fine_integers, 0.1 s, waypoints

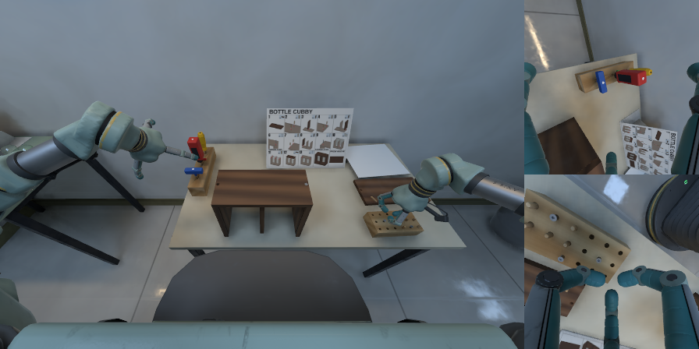R 410 -463 112, -2 6 -100, -7 100 6, 19, tips 0 -18 132, 15 8 132, -15 9 132. L 528 318 310, 60 10 -79, 72 35 59, 142, tips 0 101 134, 88 -51 134, -87 -51 134. Base. Head 0 49. Camera 103 -1 691, 66 0 -75, 0 -100 0
40978,-46253,11225,1080,-31158,-986,1908,0,-1775,13223,1509,847,13199,-1525,873,13225,52835,31787,31023,14400,21659,6029,14210,0,10116,13371,8784,-5069,13423,-8712,-5083,13408,0,0,0,14,8515

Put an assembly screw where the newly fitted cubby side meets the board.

41400,-47728,8799,1049,-31200,-833,1961,0,-1754,13230,1561,858,13215,-1558,909,13197,52854,31774,31034,14396,21659,6017,14210,0,10157,13298,8777,-5170,13294,-8773,-5131,13388,0,2,1,138,8492
